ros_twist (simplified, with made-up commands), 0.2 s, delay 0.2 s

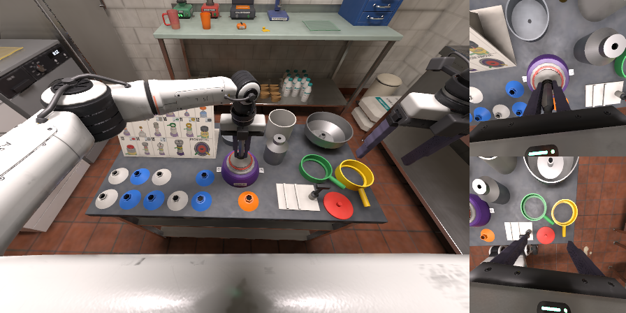R 386 -400 249, 0 0 -100, -21 -98 0, 104. L 490 -24 122, 0 0 -100, -3 -100 0, 25. Base. Camera 143 0 588, 58 0 -81, 0 -100 0

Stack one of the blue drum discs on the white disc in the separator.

right_twist: {linear: {x: 0.000, y: 0.000, z: 0.000}, angular: {x: 0.00, y: 0.00, z: 0.00}}
right_gripper: {position: 0.104}
left_twist: {linear: {x: 0.000, y: 0.000, z: 0.017}, angular: {x: 0.00, y: 0.00, z: 0.00}}
left_gripper: {position: 0.036}
cmd_vel: {linear: {x: 0.000, y: 0.000}, angular: {z: 0.00}}
